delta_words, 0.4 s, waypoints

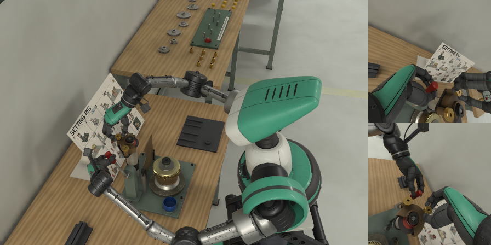R -232 1013 1041, 0 100 0, -91 0 -41, 18, tips 16 31 124, 24 63 125, 6 64 124, -10 43 56, -22 42 51. L -261 1059 974, 41 29 86, 83 -51 -22, 16, tips 15 -31 124, 24 -62 125, 6 -62 125, -10 -43 56, -22 -42 51. Base. Camera 1321, 1 67 74, 100 -1 0

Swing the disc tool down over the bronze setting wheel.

R left 1 up 2 near 1 cw 52 close 14t501512497i498495499m501495499r500500500l501498502 L left 1 down 1 tipleft 1 close 15t502479492i497510496m499508496r500501500l500500500 B500500500
